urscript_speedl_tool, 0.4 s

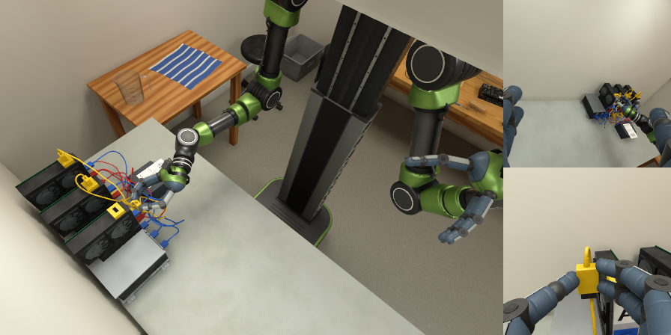R -256 789 392, -70 7 -71, -71 -4 70, 15, tips 0 -16 144, 12 17 146, -12 16 146. L 365 468 262, -91 29 -29, -38 -34 86, 126, tips 0 75 145, 12 -74 147, -12 -74 147. Base. Camera 1934, 6 83 55, 100 -7 0

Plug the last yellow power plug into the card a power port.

speedl(in_tool([0.010, 0.052, 0.078, 0.00, 0.01, 0.00]), a=5) # right
rq_move(254) # right
set_thumb([0.000, 0.000, 0.000]) # right
set_index([0.000, 0.000, 0.000]) # right
set_middle([0.000, 0.000, 0.000]) # right
speedl(in_tool([0.000, 0.000, 0.000, 0.00, 0.00, 0.00]), a=5) # left
rq_move(0) # left
set_thumb([0.000, 0.000, 0.000]) # left
set_index([0.000, 0.000, 0.000]) # left
set_middle([0.000, 0.000, 0.000]) # left
set_base([0.000, 0.000, 0.000])
